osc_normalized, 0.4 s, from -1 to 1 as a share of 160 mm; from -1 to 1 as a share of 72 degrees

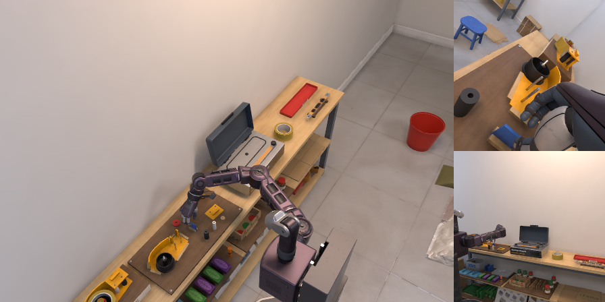R 537 -37 865, 0 0 -100, 2 100 0, 20, tips 12 23 105, 20 56 105, 5 56 105, -9 34 55, -18 33 50. Base. Camera -229 707 2390, 41 -56 -72, -82 -57 -3

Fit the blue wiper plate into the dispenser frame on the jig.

[-0.008, 0.005, -0.028, 0.000, 0.000, 0.000, 0.50, 0.000, 0.000, 0.000, 0.000, 0.000, 0.000, 0.000, 0.000, 0.000, 0.000, 0.000, 0.000, 0.000, 0.000, 0.000, 0.000, 0.000, 0.000]
